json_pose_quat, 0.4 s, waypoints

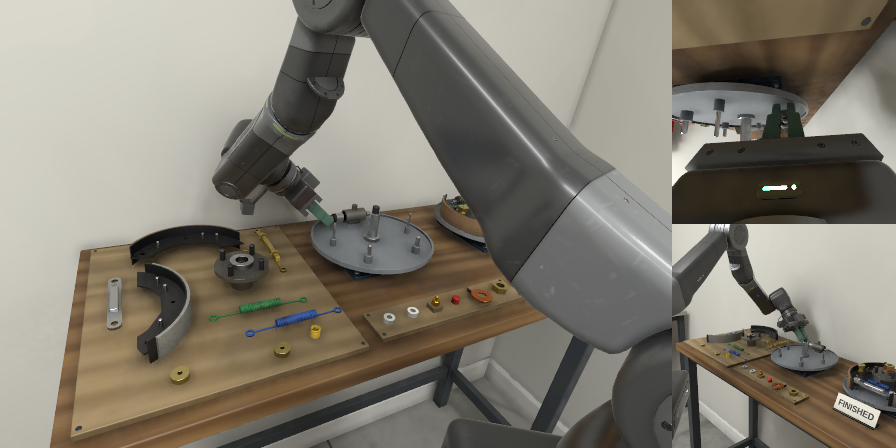R 588 342 42, 40 -58 -71, 82 57 0, 8. Base. Camera -142 242 386, 90 9 -43, 15 -99 9
{"arm": {"position": [0.588, 0.342, 0.042], "rotation": [0.340, 0.427, 0.819, -0.179], "gripper": 0.008}, "base": [0.000, 0.000, 0.000]}

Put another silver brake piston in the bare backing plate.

{"arm": {"position": [0.594, 0.333, 0.042], "gripper": 0.000}}
